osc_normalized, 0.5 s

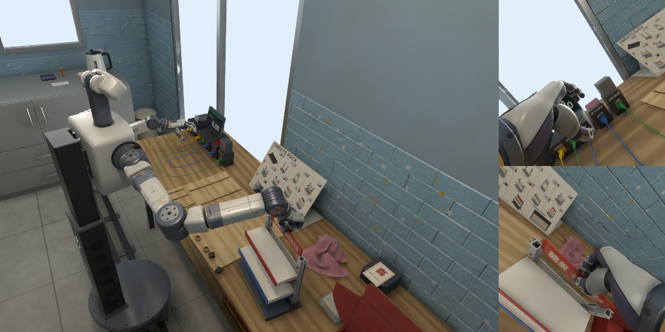R 387 -733 311, -3 1 -100, 100 -7 -3, 0, tips 17 42 123, 21 57 124, 4 54 121, -10 40 66, -22 39 59. L 588 240 192, 53 -31 -79, -73 32 -61, 70, tips 15 -5 125, 24 -89 126, 7 -89 125, -10 -40 66, -22 -39 60. Base. Camera -315 -1251 1176, 57 60 -57, 75 -66 6

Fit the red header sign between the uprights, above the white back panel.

[0.007, -0.008, -0.237, 0.003, -0.013, -0.002, 1.00, 0.000, 0.000, 0.000, 0.000, 0.000, 0.000, 0.000, 0.000, 0.000, 0.000, 0.000, 0.000, 0.000, 0.000, 0.000, 0.000, 0.000, 0.000, 0.000, 0.000, 0.000, -0.45, 0.000, 0.000, 0.000, 0.000, 0.000, 0.000, 0.000, 0.000, 0.000, 0.000, 0.000, 0.000, 0.000, 0.000, 0.000, 0.000, 0.000, 0.000]
